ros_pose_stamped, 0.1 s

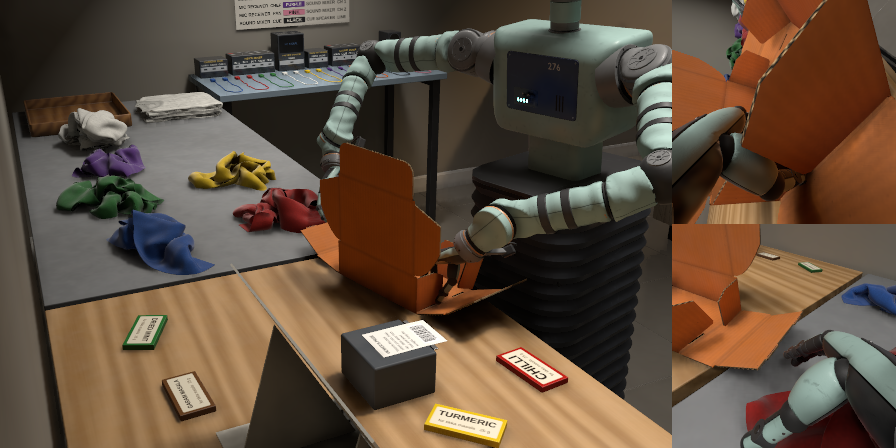R 397 -310 54, -13 60 -79, 99 9 -10, 81, tips 12 -10 103, 18 88 104, 3 90 105. L 500 90 16, 35 0 -94, -18 98 -6, 0, tips 13 -24 104, 17 -34 102, 4 -35 103. Base. Camera 1447 1009 686, -57 -74 -37, -79 62 -2
right_pose: {position: {x: 0.3971, y: -0.3105, z: 0.0536}, orientation: {x: -0.649, y: -0.686, z: -0.184, w: 0.271}}
right_gripper: {position: 0.0806}
right_thumb: {thumb_x: 0.0123, thumb_y: -0.0104, thumb_z: 0.1030}
right_index: {index_x: 0.0176, index_y: 0.0884, index_z: 0.1045}
right_middle: {middle_x: 0.0031, middle_y: 0.0896, middle_z: 0.1049}
left_pose: {position: {x: 0.4999, y: 0.0897, z: 0.0163}, orientation: {x: -0.093, y: 0.980, z: -0.015, w: 0.175}}
left_gripper: {position: 0.0000}
left_thumb: {thumb_x: 0.0129, thumb_y: -0.0243, thumb_z: 0.1036}
left_index: {index_x: 0.0172, index_y: -0.0336, index_z: 0.1022}
left_middle: {middle_x: 0.0038, middle_y: -0.0353, middle_z: 0.1027}
base: {forward: 0.0000, left: 0.0000, turn_left: 0.000}

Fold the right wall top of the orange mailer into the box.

right_pose: {position: {x: 0.3977, y: -0.2925, z: 0.0445}, orientation: {x: -0.649, y: -0.682, z: -0.187, w: 0.281}}
right_thumb: {thumb_x: 0.0123, thumb_y: -0.0105, thumb_z: 0.1030}
right_index: {index_x: 0.0176, index_y: 0.0893, index_z: 0.1038}
right_middle: {middle_x: 0.0032, middle_y: 0.0899, middle_z: 0.1047}
left_pose: {position: {x: 0.5003, y: 0.0915, z: 0.0110}, orientation: {x: -0.096, y: 0.980, z: -0.017, w: 0.173}}
left_thumb: {thumb_x: 0.0255, thumb_y: -0.0507, thumb_z: 0.0922}
left_index: {index_x: 0.0151, index_y: -0.0245, index_z: 0.0971}
left_middle: {middle_x: 0.0058, middle_y: -0.0214, middle_z: 0.0918}
base: {forward: -0.0001, left: 0.0000, turn_left: 0.000}
